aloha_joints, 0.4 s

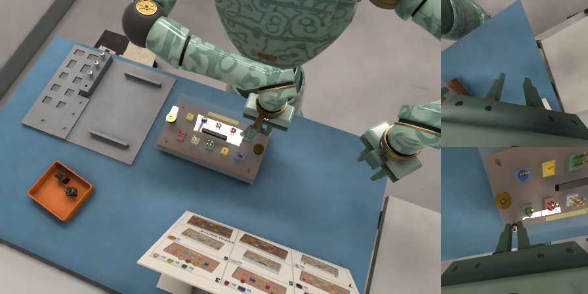R joints 107 2 -103 95 122 -92 123, 419 57 888, 0 -1 -100, -5 -100 1, 12. L joints 92 61 -72 110 135 -127 -131, 472 311 963, -1 0 -100, 69 72 -1, 40. Torso joints 257. Base. Camera 811 73 1671, -37 -13 -92, -31 95 -1
[1.605, 1.070, -1.250, 1.923, 2.350, -2.211, -2.285, 0.36, 1.871, 0.032, -1.801, 1.666, 2.138, -1.605, 2.141, 0.11, 0.257, 0.000, 0.000, 0.000]

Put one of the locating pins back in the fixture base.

[1.604, 1.071, -1.249, 1.923, 2.349, -2.210, -2.286, 0.36, 1.871, 0.034, -1.801, 1.666, 2.140, -1.606, 2.140, 0.23, 0.257, 0.000, 0.000, 0.000]
